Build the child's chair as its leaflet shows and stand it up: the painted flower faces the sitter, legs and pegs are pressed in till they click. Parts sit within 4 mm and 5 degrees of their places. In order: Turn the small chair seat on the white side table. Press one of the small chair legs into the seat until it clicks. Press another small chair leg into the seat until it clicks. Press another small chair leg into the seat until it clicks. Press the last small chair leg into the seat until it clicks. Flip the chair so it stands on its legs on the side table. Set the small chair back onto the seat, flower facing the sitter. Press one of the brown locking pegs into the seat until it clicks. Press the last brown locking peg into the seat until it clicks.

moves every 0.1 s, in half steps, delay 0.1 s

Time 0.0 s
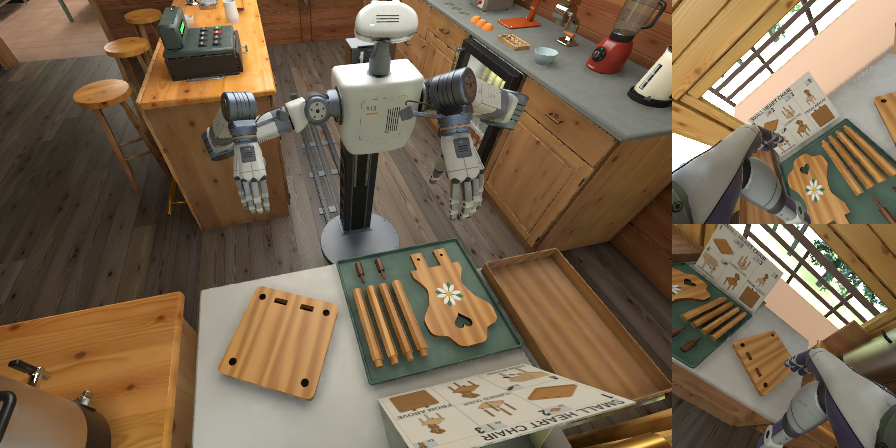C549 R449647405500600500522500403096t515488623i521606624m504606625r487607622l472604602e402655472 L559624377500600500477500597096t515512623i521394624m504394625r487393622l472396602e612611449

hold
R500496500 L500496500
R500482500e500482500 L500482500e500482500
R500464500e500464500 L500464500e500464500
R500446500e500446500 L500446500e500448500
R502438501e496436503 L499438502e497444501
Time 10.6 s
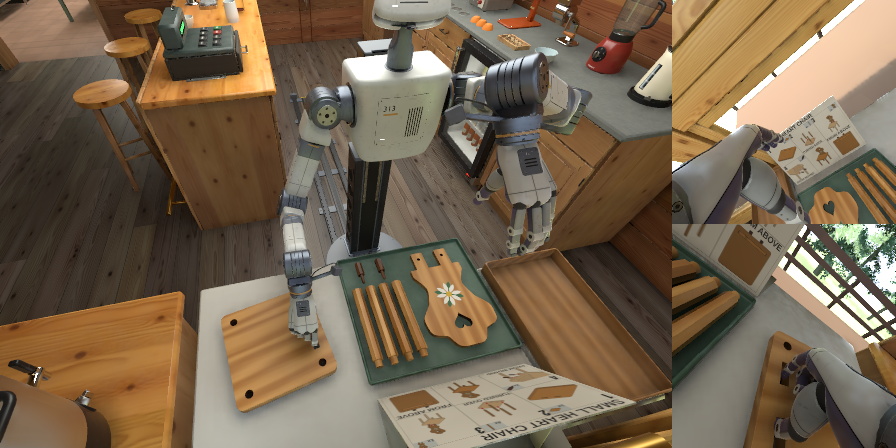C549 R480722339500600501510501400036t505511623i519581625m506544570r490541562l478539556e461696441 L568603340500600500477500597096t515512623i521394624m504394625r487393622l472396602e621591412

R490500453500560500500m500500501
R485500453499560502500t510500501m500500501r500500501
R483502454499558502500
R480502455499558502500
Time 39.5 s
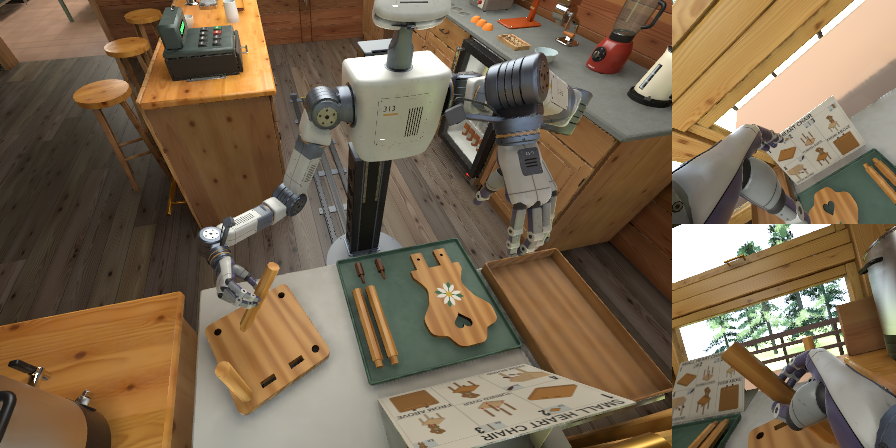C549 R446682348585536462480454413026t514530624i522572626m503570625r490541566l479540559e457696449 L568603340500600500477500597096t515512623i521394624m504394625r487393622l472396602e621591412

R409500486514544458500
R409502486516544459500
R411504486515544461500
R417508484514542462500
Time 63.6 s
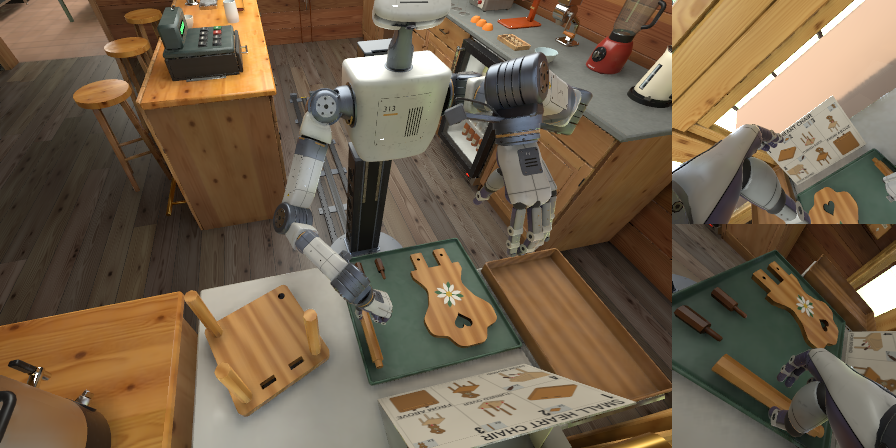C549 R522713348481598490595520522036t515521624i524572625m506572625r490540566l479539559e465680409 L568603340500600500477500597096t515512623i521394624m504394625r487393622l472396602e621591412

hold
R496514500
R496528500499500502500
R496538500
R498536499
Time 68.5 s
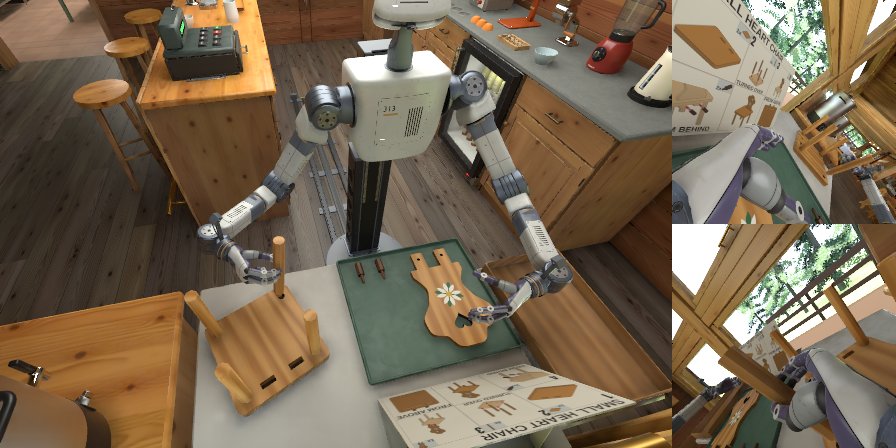C549 R457683370599515506507491401026t514528624i523570625m503568623r490540566l479539559e446692462 L591690353405510531530492595096t515512623i521394624m504394625r487393622l472396602e640676443

R491530496510512489500
R496524498
hold
hold
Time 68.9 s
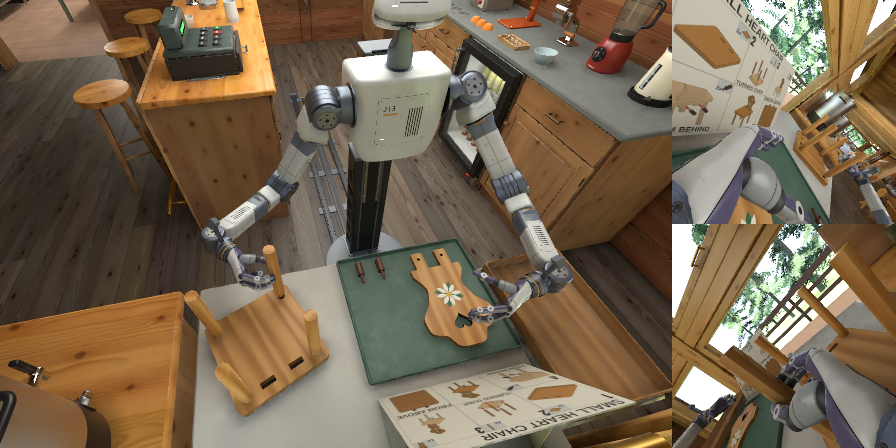C549 R454687368600506496496499400026t514528624i523570625m503568623r490540566l479539559e449694464 L591690353405510531530492595096t515512623i521394624m504394625r487393622l472396602e640676443

hold
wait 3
R500500500500502500500
R500502500499504497500
R502508501
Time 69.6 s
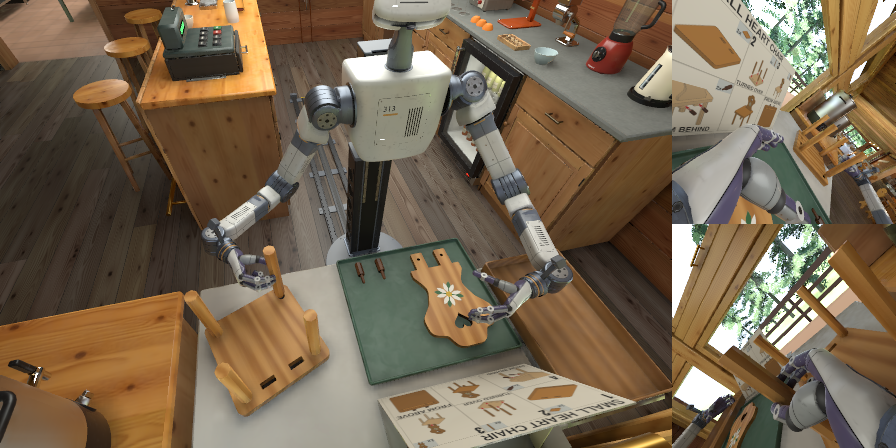C549 R454687368600506496496499400026t514528624i523570625m503568623r490540566l479539559e449694464 L591690353405510531530492595096t515512623i521394624m504394625r487393622l472396602e640676443

R502512501
R500514500500502500500
R500514500
R500510500
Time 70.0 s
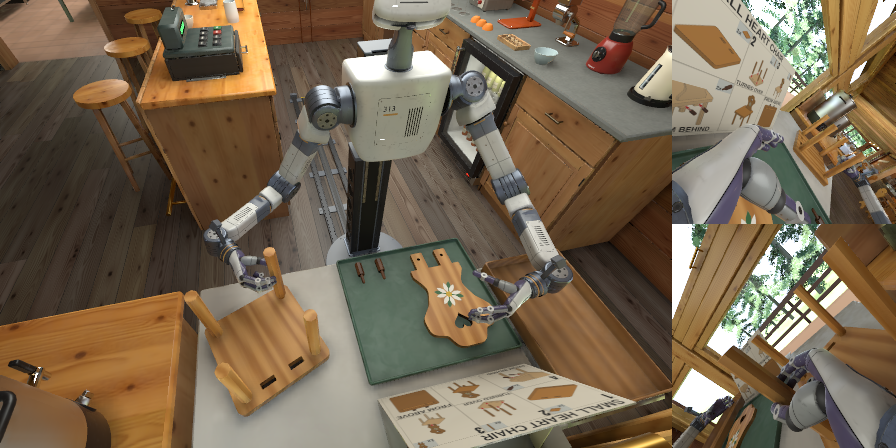C549 R454689368600505494494499400026t514528624i523570625m503568623r490540566l479539559e450694464 L591690353405510531530492595096t515512623i521394624m504394625r487393622l472396602e640676443

hold
hold
hold
R500502500t503516496i500495500m503497500r500500499l500500499
R500506500t505532488i499487497m503489497r500500497l500500497
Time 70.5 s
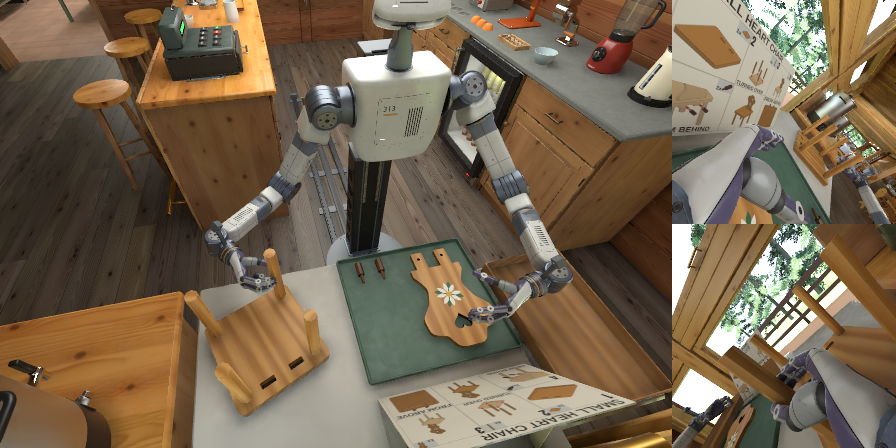C549 R454690368600505494494499400026t514528624i523570625m503568623r490540566l479539559e451695465 L591690353405510531530492595096t515512623i521394624m504394625r487393622l472396602e640676443

R500510500t507543478i498480493m502482493l501500497
R500512500t505540479i498478492m500480491r500500497
R500514500t504540480i498476492m499478491r500500497l501501498
R500518500t504539480l501501498
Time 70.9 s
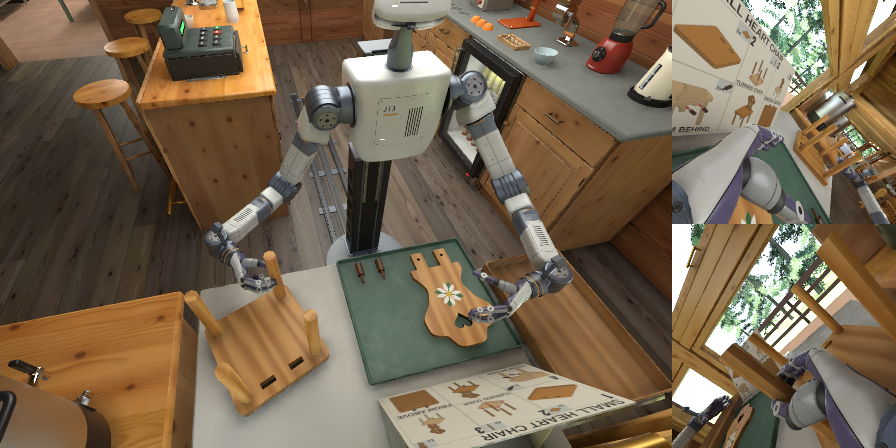C549 R454692368600505494494499400023t516532624i524571625m506570625r490540562l479539557e451695464 L591690353405510531530492595096t515512623i521394624m504394625r487393622l472396602e640676443

R500518500r500500497l500500498
R500522500r500501497l500500498
R500526500
R500530500i496477492r500501498l500501498
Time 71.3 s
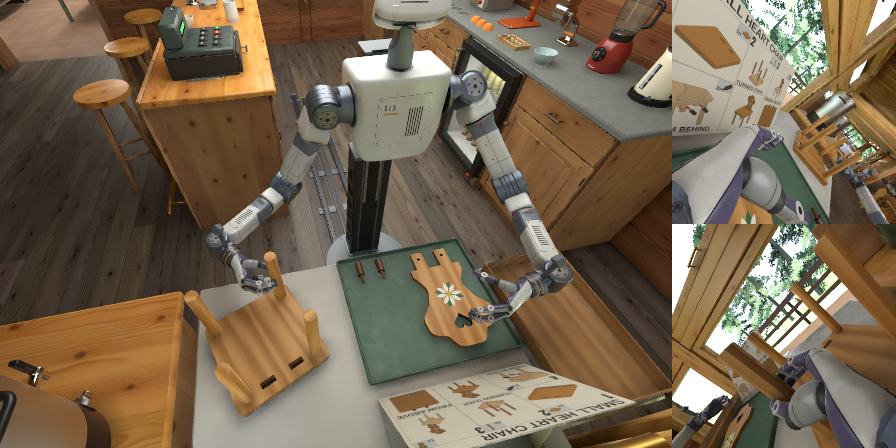C549 R454693368600504494494498400023t518531624i526570625m505569624r490540559l479540554e451695464 L592689354405510531530492595096t515512623i521394624m504394625r487393622l472396602e640676443

R500530500
R501530498t502541478i495479493m500481492r500501498l500501498 L498502495500500500500
hold
hold
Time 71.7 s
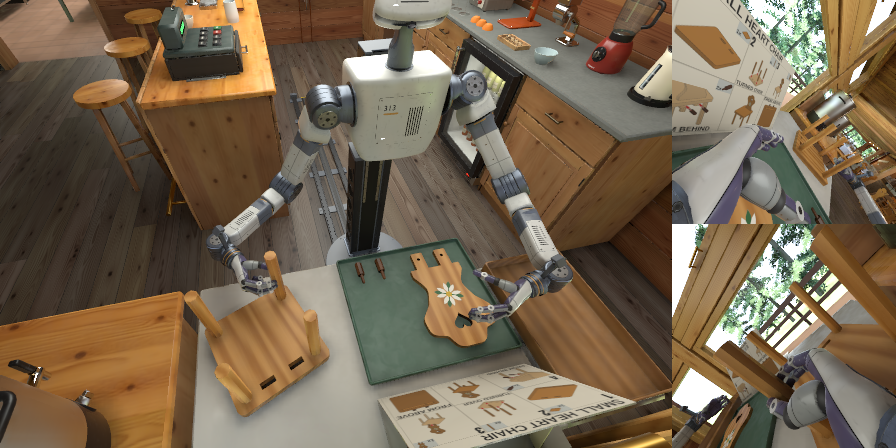C549 R454695369600504493493497400023t523531624i525569625m505568624r490541557l478541552e452695463 L592689354405510531530492595096t515512623i521394624m504394625r487393622l472396602e640676443

Rr499501499l500501499
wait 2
R501514498
R501508498
R501504498
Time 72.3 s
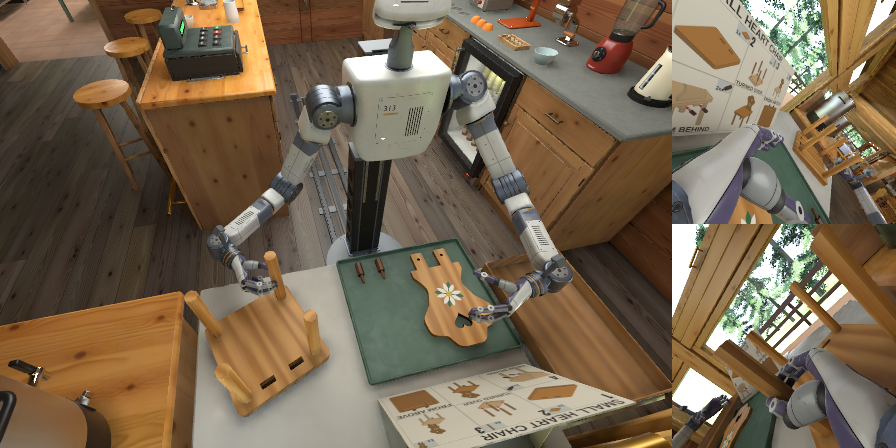C549 R454695369600504493493497400023t524531624i524569625m505569624r490542556l478542551e452695463 L592689353405510531530493595096t515512623i521394624m504394625r487393622l472396602e640676442

R501498498
R501494498
R501490498
hold
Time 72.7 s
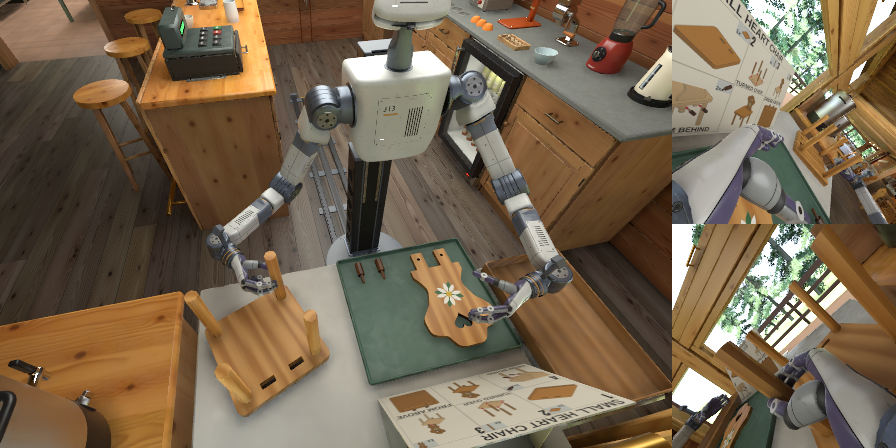C549 R454695369600505493494498400023t521531624i523569625m504569624r490542556l478542551e452695464 L591689353405510531530492595096t515512623i521394624m504394625r487393622l472396602e640676442

hold
hold
hold
Rt502541478m501481492r500501500
R500498500
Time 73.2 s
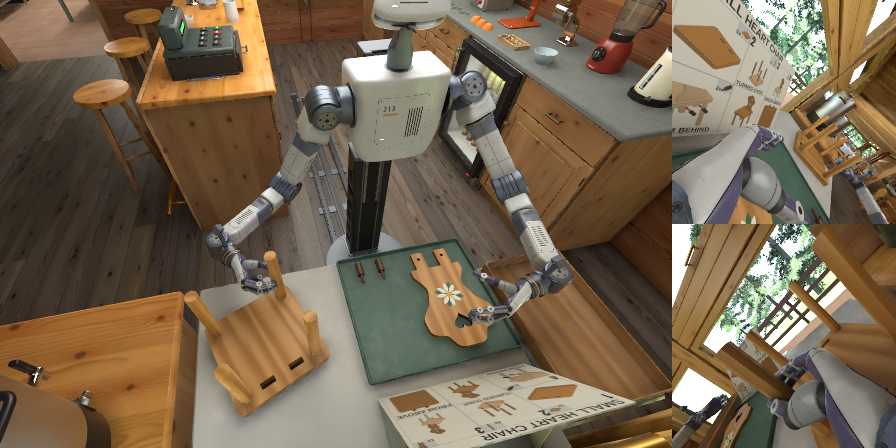C549 R454694368600505493493499400023t521531624i523569625m504569624r490543556l478542551e452695464 L591689353405510531530492595096t515512623i521394624m504394625r487393622l472396602e640676442

R502502501
R507504512500502500500
R518504531500506500500
R528500552500508500500
R538500568500510500500
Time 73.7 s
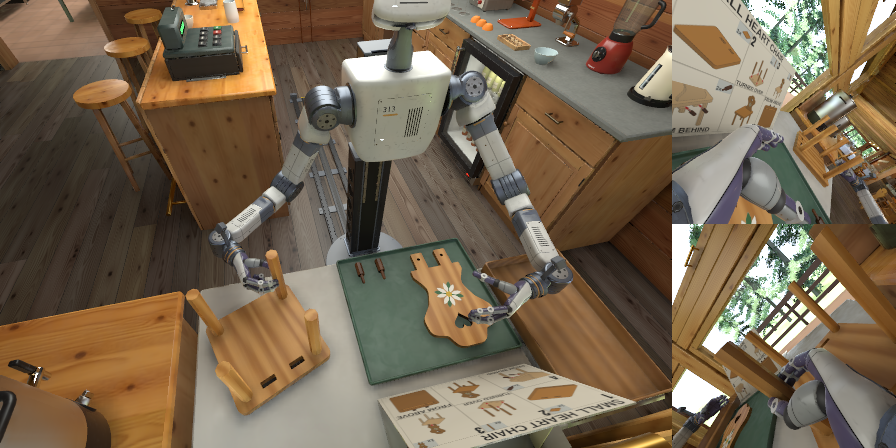C549 R455695371599505491491499400023t521532624i523570625m505570625r490543556l478542551e453696467 L591690353405510531530492595096t515512623i521394624m504394625r487393622l472396602e640676442

R541500576500510500500
R540500573500510500500e541496594
R538500572500510500500e523480603
R539500570501510498500e509466609
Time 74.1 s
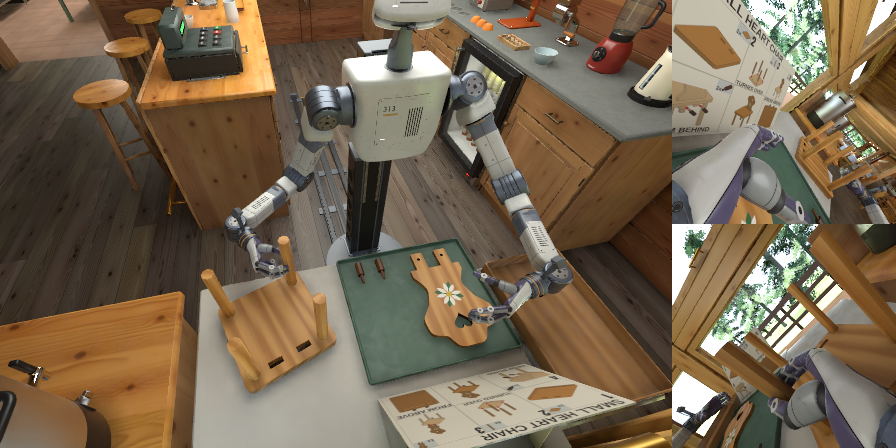C549 R462695383598506483484498401023t521532624i523570625m505570625r490543556l478542551e462697482 L591690353405510531530492595096t515512623i521394624m504394625r487393622l472396602e640676442

R538500572501510498500e505458607
R540500573500508500500t503539479i498477493m500479491e504454605
R537500569500508500500e503452593
R532500558500506500500e504454578
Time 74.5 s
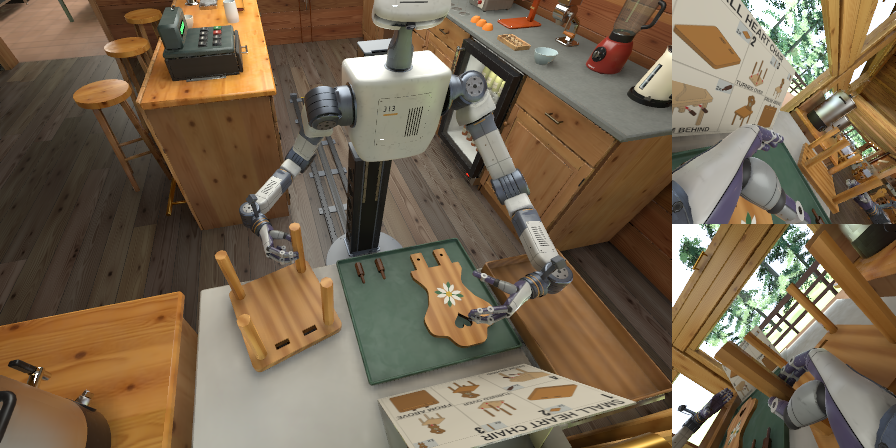C549 R469695395597505477477498403023t521532624i523571625m504570625r490543556l478542551e463690501 L591690353405510531530492595096t515512623i521394624m504394625r487393622l472396602e640676442

R522500542501504498500e502464555
R513500524e499480529
hold
hold
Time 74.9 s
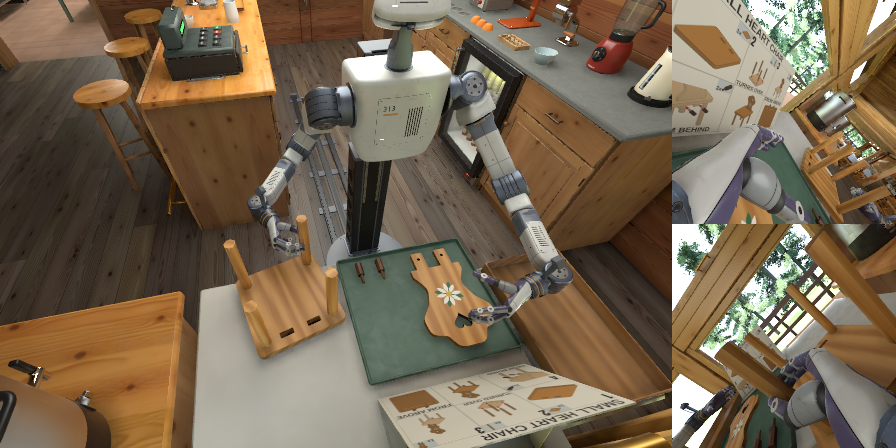C549 R472695401597505474474498403023t521532624i523571625m504570625r490543556l478542551e463684512 L591690353405510531530492595096t515512623i521394624m504394625r487393622l472396602e640676442

hold
R503506504t503531486i499482495m501483494e495496502
R503510504t501511497i500494499m501494499e489492504
R501510503t500499500i500501500m500501500e484488506
R500510504t499497500i499503500m499503500e483488507
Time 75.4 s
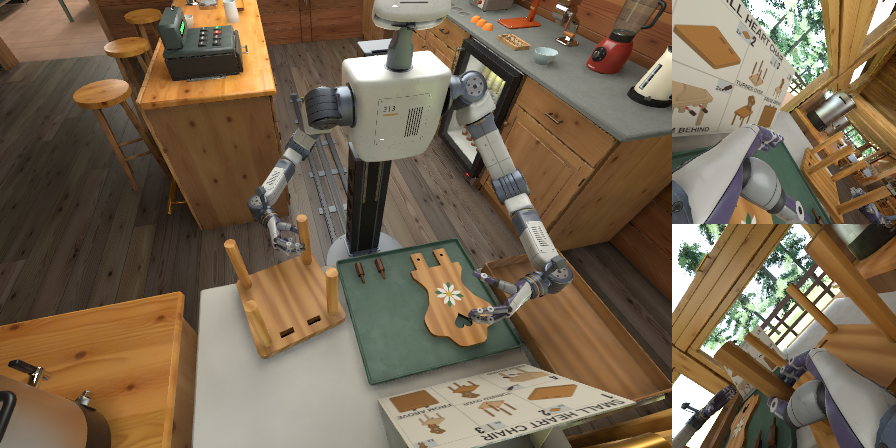C549 R472695401597504474474498403024t523532624i524571626m505571625r490543556l478542551e463683512 L591690353405510531530492595096t515512623i521394624m504394625r487393622l472396602e640676442

R500508504t498495500i499505500m499505500e488492505
R495504506t496482500i499512500m500512500r500498504l500498503e493494505
R480496513t495484500i500512499m501513499r500499504l500499503e492490507
R464490523t495489500i501505499m502506499r500498507l501498506
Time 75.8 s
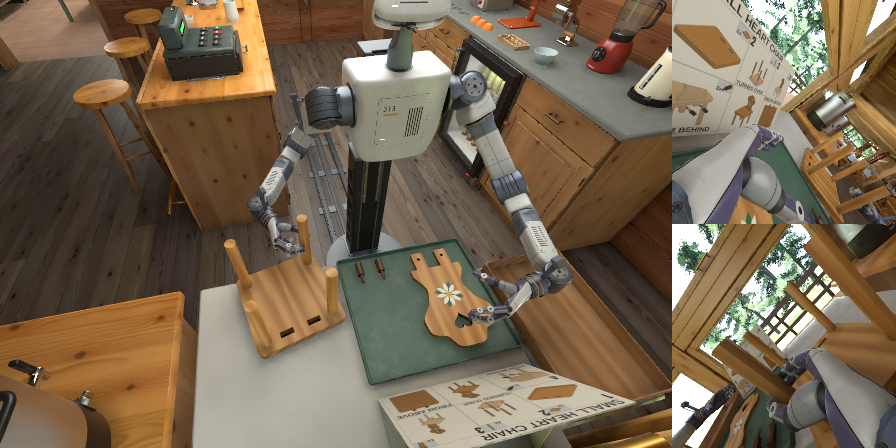C549 R472696402597505475475499403037t521525624i523578626m504577625r490542556l478542551e460682513 L591690353405510531530492595096t515512623i521394624m504394625r487393622l472396602e640676442

R442484536i501497500m502497500l501499503
R429480545t498499500r500500504
R433482541i500496500r500500502l500500502
R449486531r500500502
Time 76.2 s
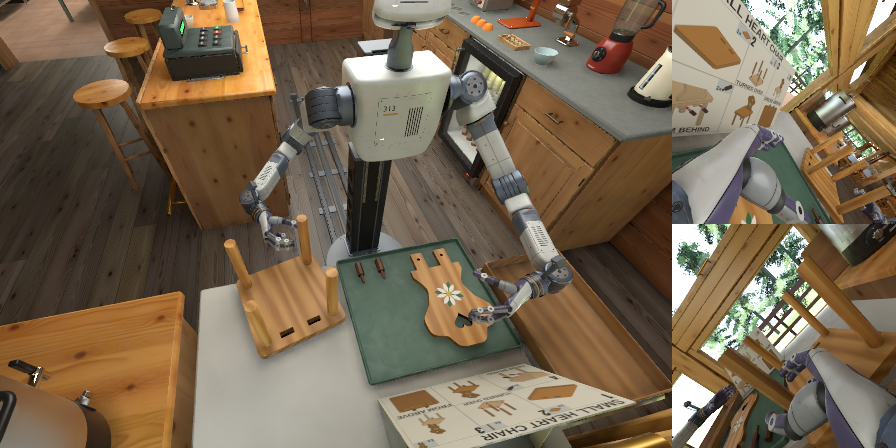C549 R463693408597505474474499403052t516514624i524581625m506581625r490541563l478540556e458678515 L592690353405510531530492595096t515512623i521394624m504394625r487393622l472396602e640676442

R474494516i500499500
R490498506t499500500r500500502l500500502 L500500500
hold
Rl501500501
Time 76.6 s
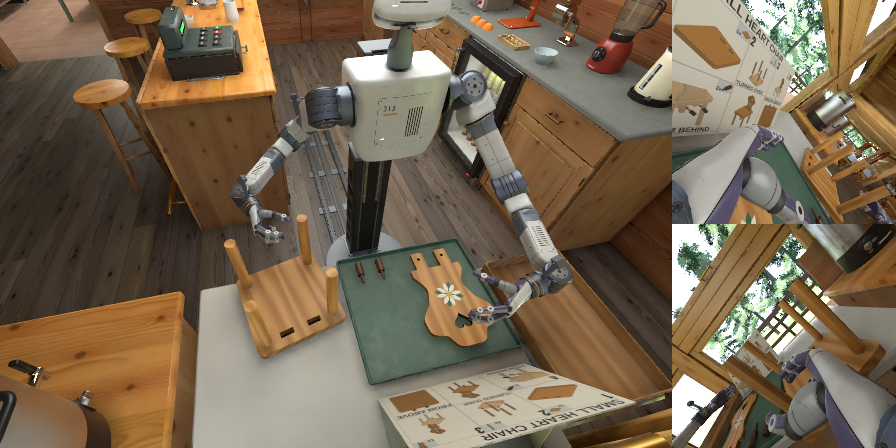C549 R456692412597505475475499403051t515514624i524579625m506580625r490541566l478540559e456676517 L591689353405510531530492595096t515512623i521394624m504394625r487393622l472396602e640676442

R500500500l501499501
B500500497
B500500486
B500500471
B500500456
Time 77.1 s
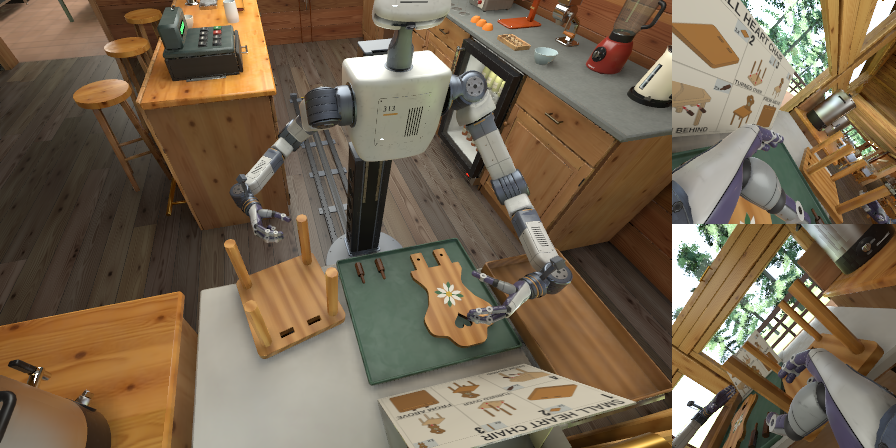C549 R455692413596505473473499404050t515514624i524579625m506580625r490541566l479539560e456676518 L590690352406510532531492595096t515512623i521394624m504394625r487393622l472396602e640676441

B500500444
B500500433
B500500426
B500500422
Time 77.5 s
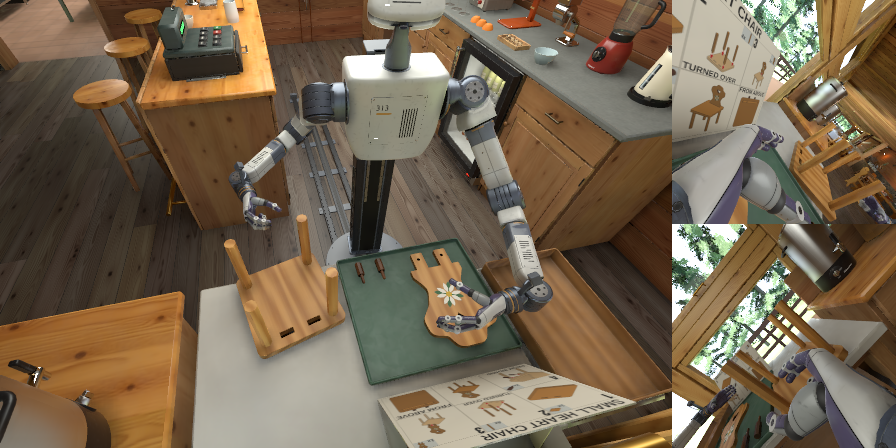C549 R444692427591505459459499409050t515514624i524579625m506580625r490541566l479539560e461676530 L568689346412510546545492589096t515512623i521394624m504394625r487393622l472396602e631676427

B500500423
B500500428
B500500434
B500500444
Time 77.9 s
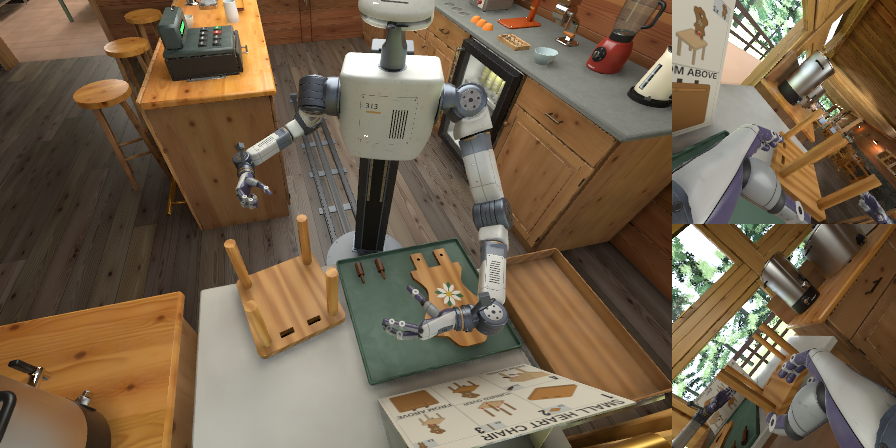C549 R432692449580505440440499420050t515514624i524579625m506580625r490541566l479539560e471676546 L535689344424510564563492577096t515512623i521394624m504394625r487393622l472396602e614676409

B500500458
B500500473
hold
hold
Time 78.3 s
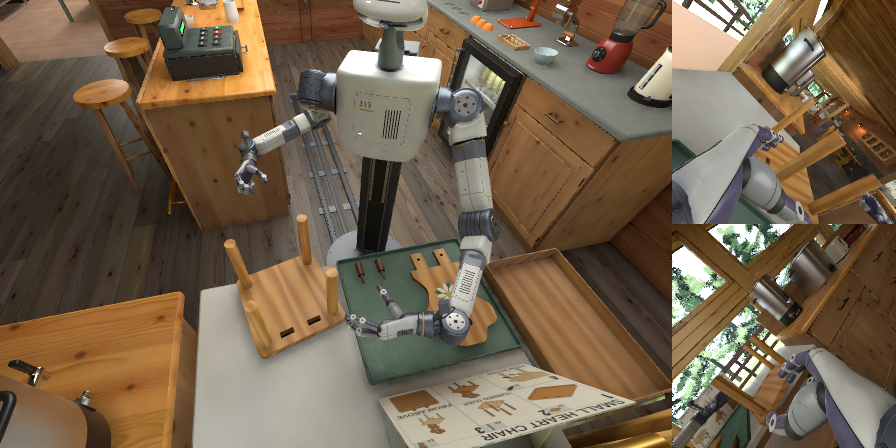C549 R427692463572505431431499428050t515514624i524579625m506580625r490541566l479539560e478676555 L516689346432510573573492568096t515512623i521394624m504394625r487393622l472396602e602676400

hold
hold
hold
hold
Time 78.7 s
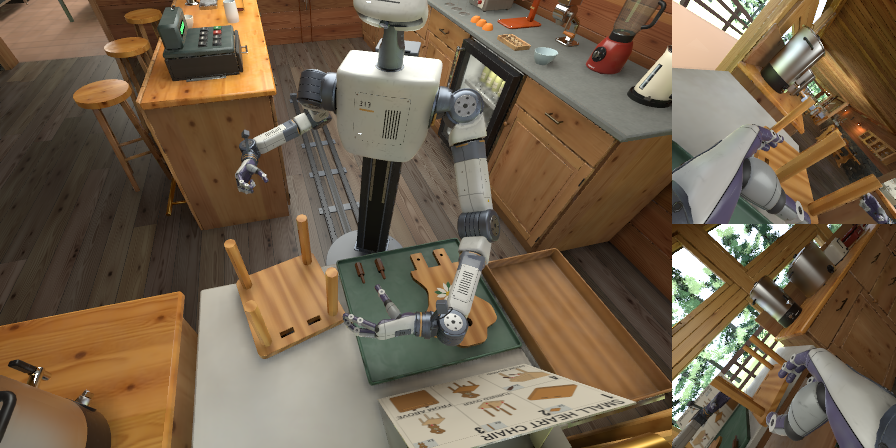C549 R427692464572505430430499428050t515514624i524579625m506580625r490541566l479539560e478676555 L516689346433510573573492568096t515512623i521394624m504394625r487393622l472396602e602676400

Ri500502500
Rt500494501i500508501m500504500r500498505l500500501
Rt500485501i499517501m499513501r500499523l501497512
Rt500478500i498519500m498521501r497524549l499509537
Rt500480498i497518498m498522500r497555550l495542547
Rr497565531l491562531
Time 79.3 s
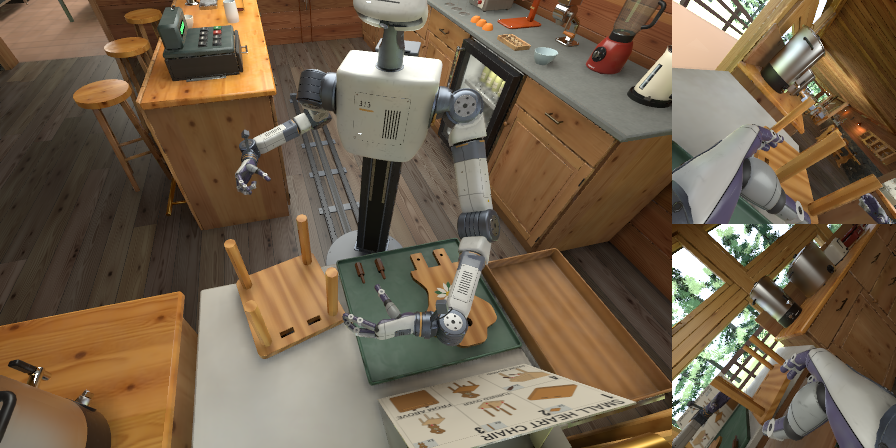C549 R427692464572505430430499428078t515500625i523595627m505592626r490540591l480536574e478676555 L516689346433510573573492568096t515512623i521394624m504394625r487393622l472396602e602676400

Rr500546507l491556507
Rr501518498l499527495
Rr501507498l501511495
Rl502505497
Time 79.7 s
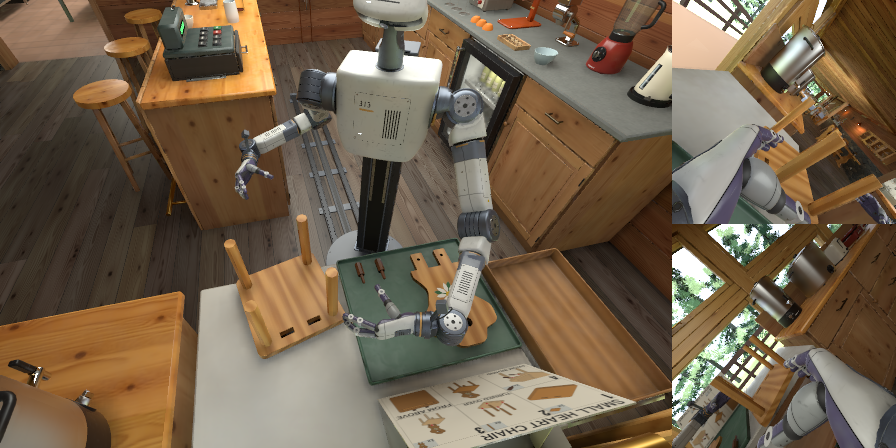C549 R427692464572505430430499428096t515488623i521604625m504606626r487604622l470600605e478676555 L516689346433510573573492568096t515512623i521394624m504394625r487393622l472396602e602676400

Rl500503498
R500500496t500510502i500495501m500494500r500493500l500495503 Lt500495501i500505501m500506500r500506500l500504502
R495502478500496500500t500516501i500488500m500488499r500487500l500490505 L496504500t500489501i500512501m500512500r500512500l500509505
R492502452498490499500t500515501m500489500r500487500l500490505 L492508503t500488501i500514501m500512500r500512500l500508504
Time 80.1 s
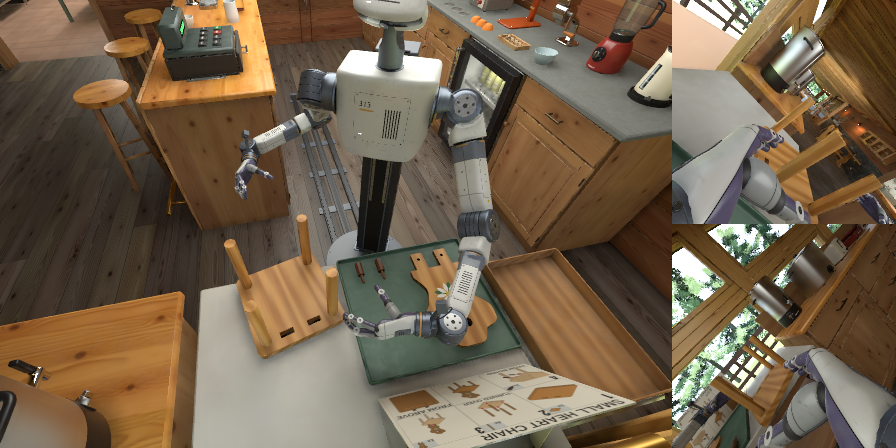C549 R427692463572505430430499428094t515493624i520600626m504603626r488603621l473599605e478676555 L516689346433510573573492568096t515509624i521398625m504397625r488396622l472398603e602676400

R485504417497480496500t500511500m500489500r500487500l500490503 L484516506499502502500t500487500i500512500m500512500r500512500l500506503
R480506390497474496500t500511500i501492499m500488500r500487500l500489502 L479520507501502503500t500488500i500511500m500512500r500512500l501508503
R477506373497472496500t500506500i500489500m500488500r500489500l500493501 L474524507501502503500t500488500i500511500m500512500r500512500l501508503
R477508369497472496500t500505500i500494501m500494500r500495500l500496500e387532409 L475526506501502503500t500495500i500502500m500501500r500506500l500509502
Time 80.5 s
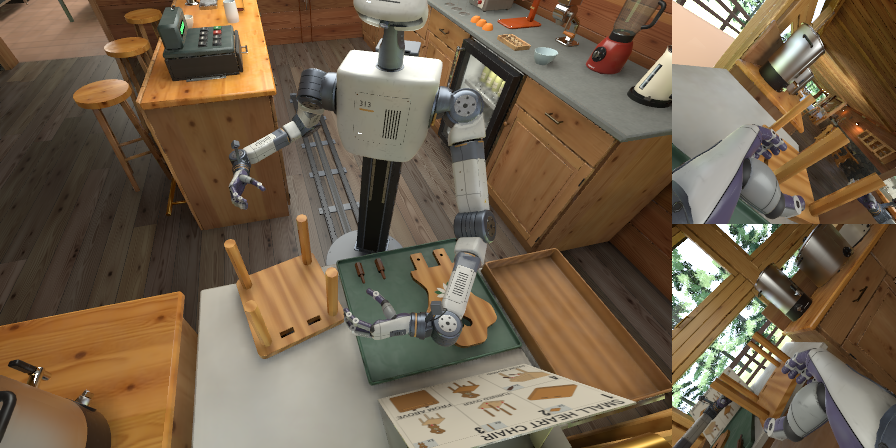C549 R425692448580502440440499420063t515509625i521588625m504587625r488585621l473585609e466681548 L513692347433509574573493567065t515493624i521414626m504413625r488413622l472408608e600677400

R480506368497472496500t500503500i500495500m500495500r500497500e390526397 L474526507t501483499i500507500m500503500r500505500l500508500
R480506368497472496500t501508500i500496500m500498500e396520385 L476524508501502503500t500497500i500502500
R478506367497472496500t500502500i500497500m500497500e407516372 L473524509501502503500t501485498i500510499m500507499r500502500
R477506369497474496500t501511499i500494500m500496500e417508359 L476526508501504503500t499505500i500499500m500503500
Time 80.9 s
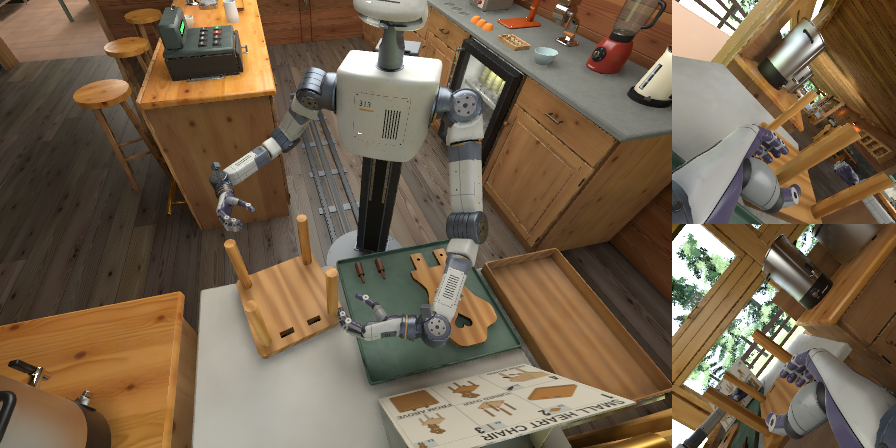C549 R421693424590498457457498410051t515515625i521580625m504581625r488581621l473583609e446687529 L508697348434507575574494566048t516482624i521420626m504417625r488419622l473418609e594677400

R479506370496474498500t500498500i500501500m500499500e427500349 L474526507i500499500
R481508370496472498500t500497500i500501500 L477526506499502502500i500496500
R482508373496472498500 L476524508499502502500
R483510376497474496500 L476522508
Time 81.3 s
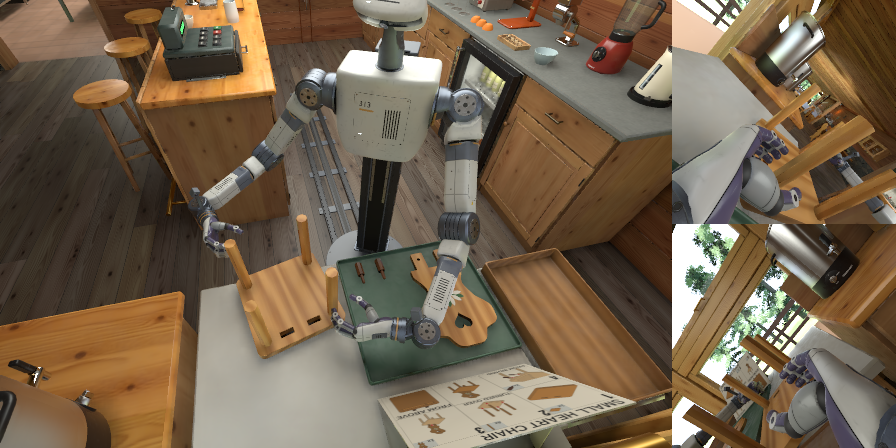C549 R418695400596495474474497404049t515515625i521580625m504580625r488581621l473583609e432688501 L504702350435506576576495565051t515486624i521420625m504419625r488419622l473418609e588677399

R496524394499482497500 L475516510501502503500
R514540418498488499500 L479514512
R531550446 L480508513
R540548464 L481506515
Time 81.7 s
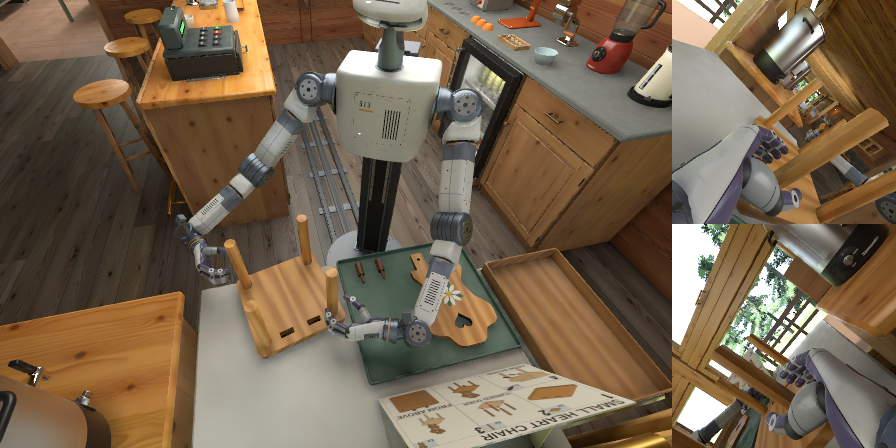C549 R418700382599493486485495401051t515514624i521580626m504580625r488581621l473583609e427681470 L499705352436505577577496564052t515486624i521420625m504419625r488419622l473418609e583677399

R543534476502500501500 L484502514
R540518482 L488502512
R528504489 L493500505
hold
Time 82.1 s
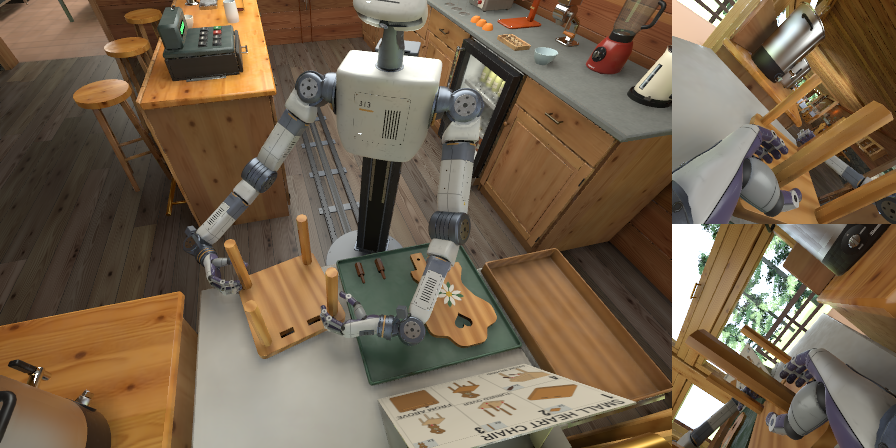C549 R426706378599493487486496401051t515514624i521580626m504580625r488581621l473583609e431681463 L496705354436505577577496564052t515486624i521420625m504419625r488419622l473418609e582678401

hold
hold
Rt500505500i500495500m500495500r500495500l500495500 Lt500495500i500505500m500505500r500505500l500506500
Rt500512500i500488500m500488500r500488500l500488500 Lt500488500i500512500m500512500r500512500l500514500
Rt500512500i500488500m500488500r500488500l500488500 Lt500488500i500512500m500512500r500512500l500514500
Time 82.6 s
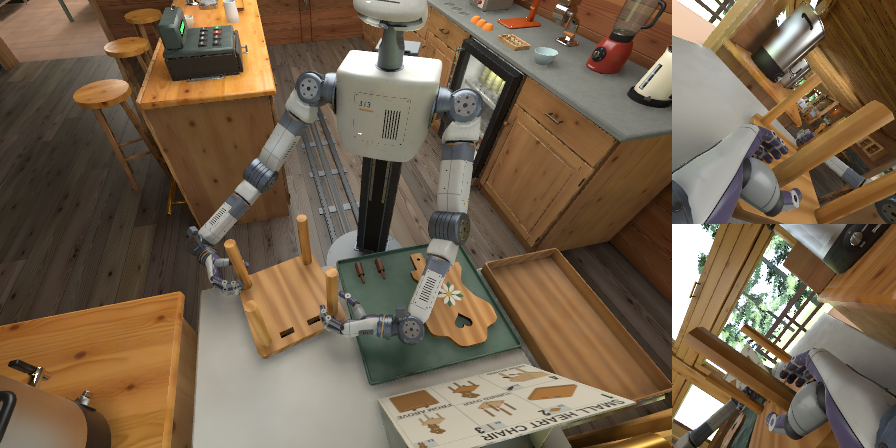C549 R426706377599493486486496401050t515514625i521579626m504579625r488580621l473582609e432682464 L496705354436505577577496564050t515486624i521421625m504420625r488420622l473419609e582678401

Rt500511500i500488500m500488500r500488500l500489500 Lt500489500i500512500m500512500r500512500l500511500
Rt500503500i500494500m500494500r500495500l500495500 Lt500492500i500505500m500505500r500505500
Rt500503499i500497499m500499499r500494500l500494500 Lt500503500i500502500m500501500r500500499
Rt501517495i500491497m500496498 Lt501489497i500505498m500503498r500503499l500502500
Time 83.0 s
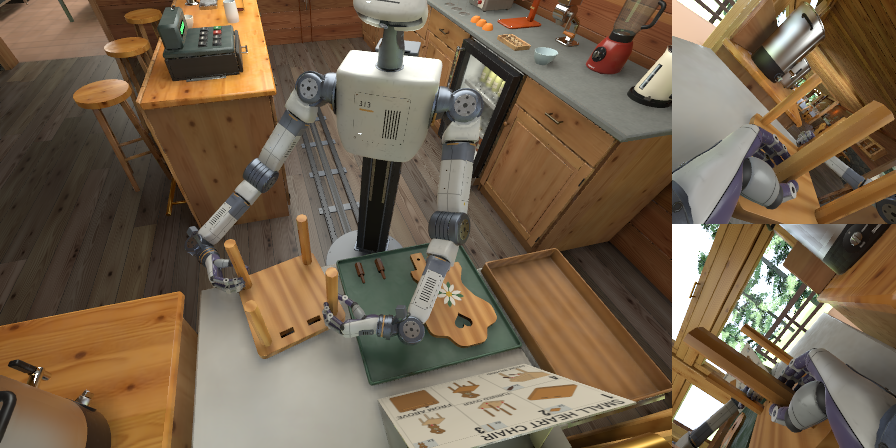C549 R426705377599493486486496401027t515525625i521567626m504567626r488566621l472568609e432682464 L496705354436505577576496564028t515475625i521433626m504432626r487431622l472434609e582678401

Rt503531489i499484495m500493497 Lt502475492i499512496m500507497r500504499
Rt504535485i499481493m500491496r500495498 Lt504464486i499518494m500510496r500505499
Rt503534486r500494498 Lt504466486r501506499
Rt504535486i500479493m500489496l500498500 Lt504466486i500519494m501512496r501506498l500502500
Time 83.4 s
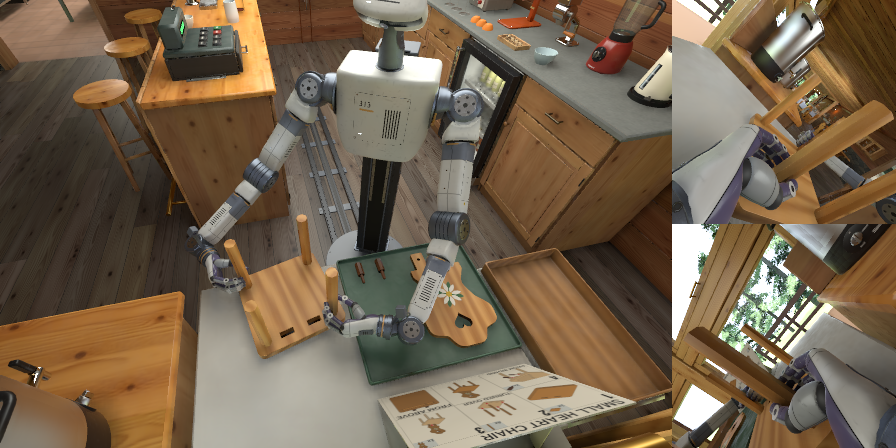C549 R427705377599494486486495401024t515527624i520566625m504566625r488565622l472564609e432682464 L496705354436505577577496564025t515473624i521434625m504433625r487431622l472436609e582678401

hold
Rl500498500
hold
R499490502t503533487i498481494m500491497r501495499 L501490498
R499468502500500500500t503532488l500498499 L499466497
R499440502500502500500t503531488i499482494 L499440497500502500500
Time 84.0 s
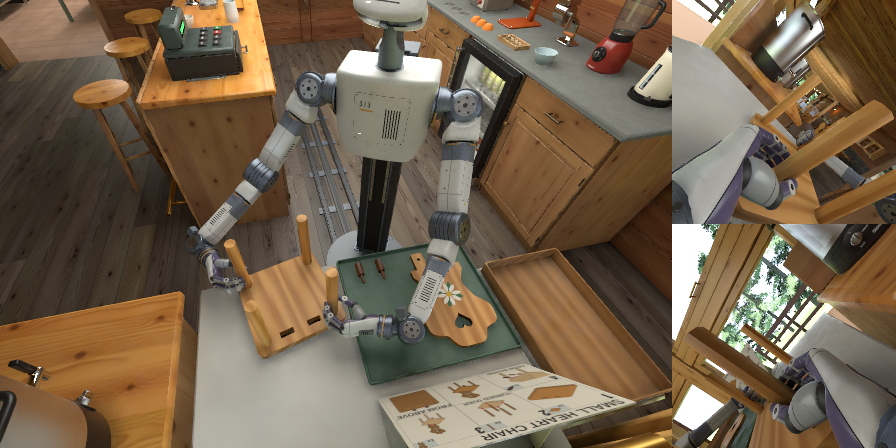C549 R427705377599494486486496401024t515527624i521566626m504566625r488565622l472563609e432682465 L496705354436505577577496564024t515473624i522434625m505433626r488431622l472437609e582678401

R503414504t503530489m501491497e491510551 L499416497t504468487r500505499
R504406506504502497500t503529489l501500500 L502408496504502500500
R505410503514502494500i500483494m501492497 L503410495513502495500e530484484
R503420499525504490500t503528490 L500420491527502491500e526478479
